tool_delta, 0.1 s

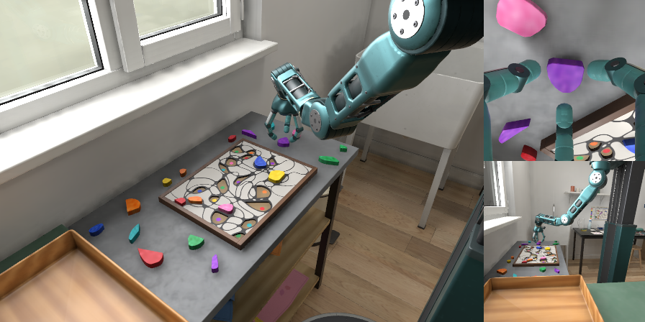R 139 628 1032, 0 100 0, -29 0 -96, 52, tips 0 -35 152, 29 17 152, -30 17 152. Base. Camera 1447, 0 58 81, 100 1 0

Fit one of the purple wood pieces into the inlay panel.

R500501512500500499501t500500500i500500500m500500500 B500500500
